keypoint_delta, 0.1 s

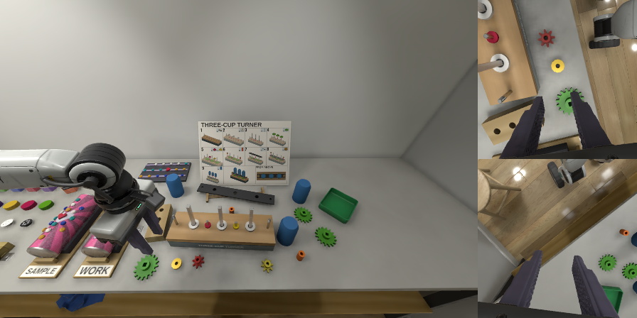R 378 243 50, 0 100 0, -68 0 73, 45. L -230 430 201, 0 100 0, -12 0 -99, 40. Base. Head 10 38. Camera 572, 0 61 79, 100 0 0

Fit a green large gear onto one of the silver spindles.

R500500500500500500500501500 L472542493498499498500500498 B500500500 E499500
